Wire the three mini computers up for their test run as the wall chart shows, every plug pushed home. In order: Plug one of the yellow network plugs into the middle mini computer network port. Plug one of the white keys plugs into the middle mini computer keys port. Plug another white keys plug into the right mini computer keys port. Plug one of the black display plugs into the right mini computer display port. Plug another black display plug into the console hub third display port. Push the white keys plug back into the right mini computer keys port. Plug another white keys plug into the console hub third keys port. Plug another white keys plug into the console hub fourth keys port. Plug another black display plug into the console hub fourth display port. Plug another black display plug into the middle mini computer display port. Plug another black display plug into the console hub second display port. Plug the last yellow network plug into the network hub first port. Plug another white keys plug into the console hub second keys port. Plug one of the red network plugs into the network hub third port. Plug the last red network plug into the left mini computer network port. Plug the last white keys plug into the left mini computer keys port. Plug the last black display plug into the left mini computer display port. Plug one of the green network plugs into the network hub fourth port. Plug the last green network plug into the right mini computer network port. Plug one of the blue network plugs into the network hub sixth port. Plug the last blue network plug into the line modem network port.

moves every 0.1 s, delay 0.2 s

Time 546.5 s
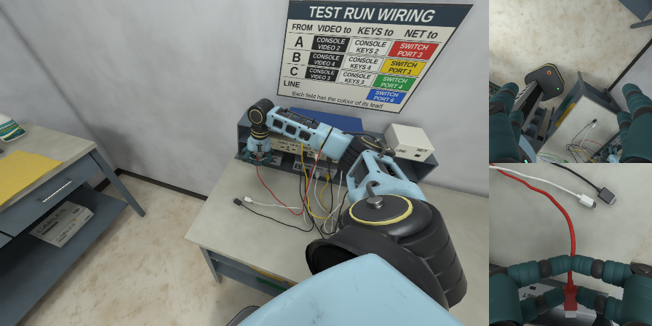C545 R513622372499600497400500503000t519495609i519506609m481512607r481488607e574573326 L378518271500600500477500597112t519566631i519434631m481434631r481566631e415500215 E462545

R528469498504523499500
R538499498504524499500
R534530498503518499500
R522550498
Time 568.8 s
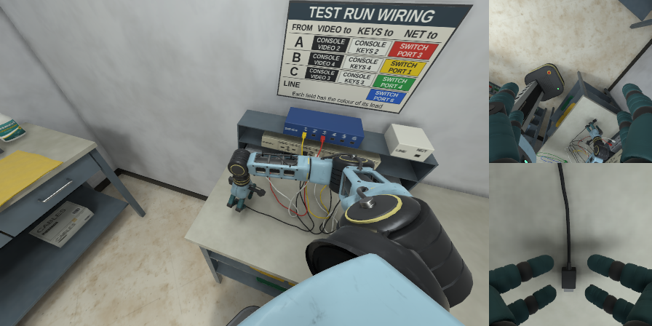C545 R499655346503600498451500413030t519477609i519523609m481523609r481477609e569586323 L378518271500600500477500597112t519566631i519434631m481434631r481566631e415500215 E462545

R501515500
R501512499
R501508499
R501506498
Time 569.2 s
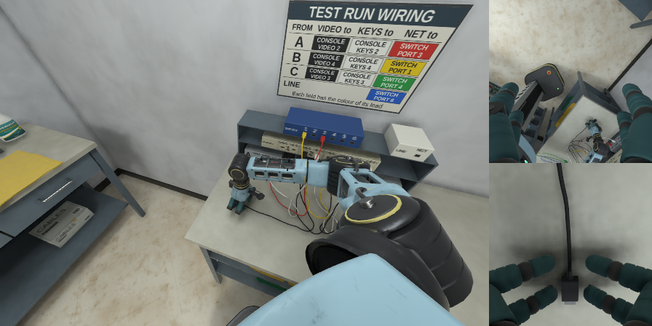C545 R499661347503600498450499413027t519478609i519522609m481521609r481479609e567588322 L378518271500600500477500597112t519566631i519434631m481434631r481566631e415500215 E462545

hold
hold
hold
Rt500505500i500495500m500495500r500505500
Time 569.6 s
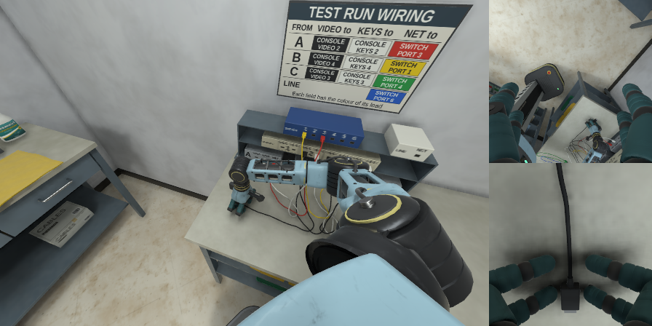C545 R499663347502600498450500414027t519478609i519522609m481521609r481478609e567588322 L378518271500600500477500597112t519566631i519434631m481434631r481566631e415500215 E462545

hold
Rt500505500i500495500
R500501499t500505500i500495500m500496500r500504500
Rt500505500i500495500m500501501r500499501
Rt500505500i500495500
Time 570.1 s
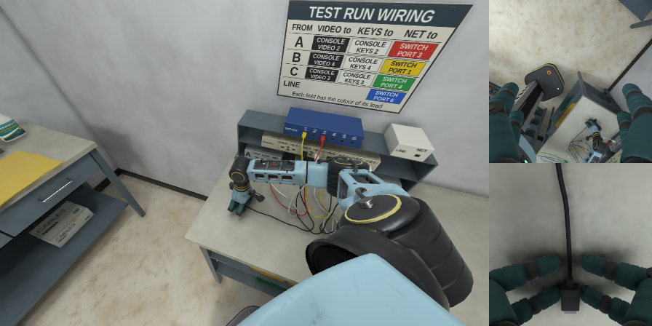C545 R499663347502600498450500414017t519483609i519517609m481517608r481482608e567588322 L378518271500600500477500597112t519566631i519434631m481434631r481566631e415500215 E462545

Rt500505500i500495500
Rt500505500i500495500
Rt500505500i500495500
Rt500505500i500495500m500501501
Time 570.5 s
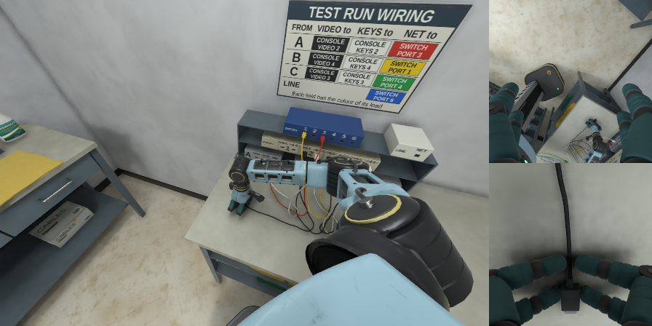C545 R499663347502600498450500414006t519489609i519511609m481517608r481483608e567588322 L378518271500600500477500597112t519566631i519434631m481434631r481566631e415500216 E462545

Rt500505500i500495500
Rt500506500i500495500
Rt500503498i500496497m500497499r500503499
Rt500507493i500488490m500488493r500512493
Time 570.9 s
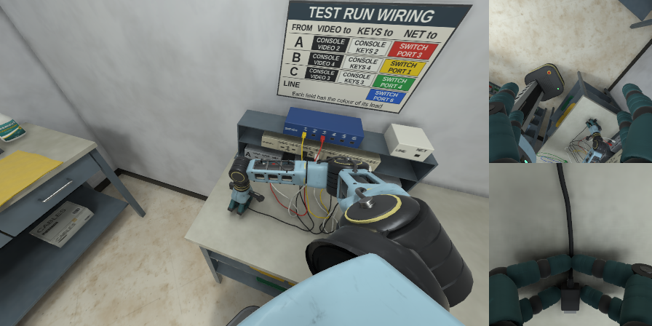C545 R499663347502600498450500414000t519494610i519508610m481517609r481482609e567588322 L378518271500600500477500597112t519566631i519434631m481434631r481566631e415500216 E462545

Rt500512489i500482484m500482487r500518487
Rt500513488i500481482m500482486r500518486
hold
hold
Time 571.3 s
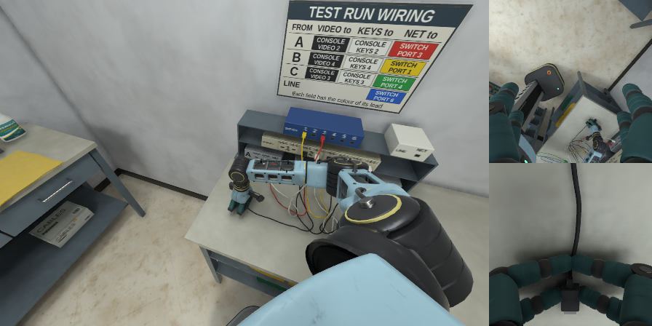C545 R499663347502600498450500413000t519495609i519507609m481514608r481485608e567588322 L378518271500600500477500597112t519566631i519434631m481434631r481566631e415500215 E462545

Ri500482483
R501497499
R501491500
R501482501
R501472501
R502463503500502500500
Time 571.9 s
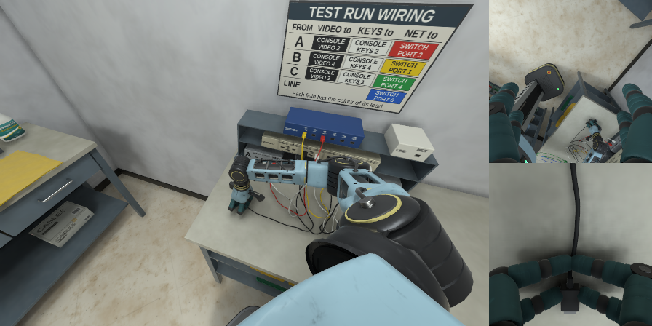C545 R499662347502600498450499413000t519495609i519507609m481514608r481485608e567588322 L378518271500600500477500597112t519566631i519434631m481434631r481566631e415500215 E462545

R503454506500505500500
R504452511500514500500
R505454517501526500500
R505461521501537501500
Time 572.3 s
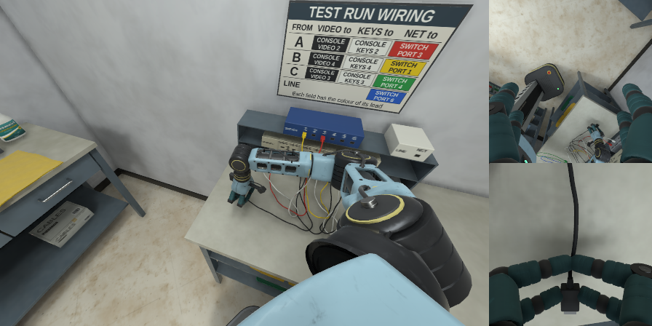C545 R500649349502600498447500415000t519495609i519507609m481514608r481485608e570584324 L378518271500600500477500597112t519566631i519434631m481434631r481566631e415500215 E462545

R505467522502543501500
R504472522502546501500
R504475523502546501500
R503477526502546501500
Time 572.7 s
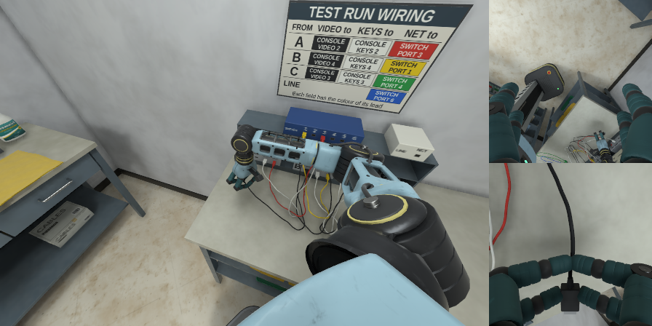C545 R501636356500600499417500445000t519495609i519507609m481514608r481485608e571580325 L378518271500600500477500597112t519566631i519434631m481434631r481566631e415500215 E462545

R504479528503545500500
R506483534503544500500
R509490542503542499500
R510508540502533500500
